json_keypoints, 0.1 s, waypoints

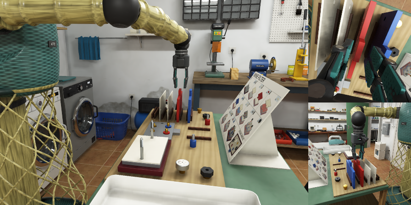R 768 193 1050, 1 -1 -100, 100 -5 1, 35. Base. Camera 793 -949 1266, -14 95 -27, 99 14 0
{"arm": {"points": [766.9, 194.0, 1170.0, 740.5, 194.6, 1049.8, 795.0, 192.0, 1050.2]}, "base": [0.0, 0.0, 0.000]}

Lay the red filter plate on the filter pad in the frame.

{"arm": {"points": [765.0, 193.8, 1161.7, 740.0, 195.1, 1041.3, 794.5, 192.4, 1042.3]}}
